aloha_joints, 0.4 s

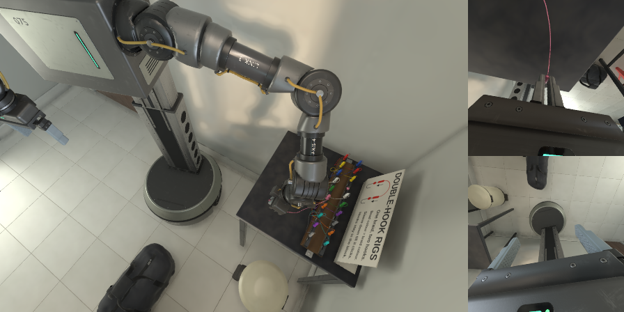R joints 114 4 -92 136 -72 17 -135, 312 -47 1189, 0 0 -100, 0 -100 0, 110. L joints 9 81 -57 79 -50 16 -23, 223 608 847, -9 -31 -95, 96 -28 0, 7. Torso joints 890. Base. Camera 524 557 1689, -47 -15 -87, -25 97 -3
[0.161, 1.411, -0.987, 1.378, -0.865, 0.283, -0.408, 0.07, 1.994, 0.070, -1.600, 2.377, -1.258, 0.290, -2.365, 1.00, 0.890, 0.000, 0.000, 0.000]

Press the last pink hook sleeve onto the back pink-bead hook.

[-0.042, 1.646, -1.087, 1.675, -0.438, -0.018, -0.241, 0.04, 1.995, 0.069, -1.600, 2.379, -1.258, 0.289, -2.363, 1.00, 0.890, 0.000, 0.000, 0.000]
